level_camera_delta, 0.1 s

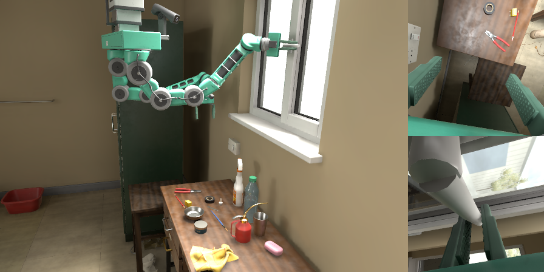R 439 -42 1425, 90 3 -42, 4 -100 2, 16. L 18 403 1857, 5 98 -20, -95 -1 -32, 104. Base. Camera 875, 1 28 96, 100 -3 0

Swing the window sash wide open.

R499474502498500494484 L504499500500500500500
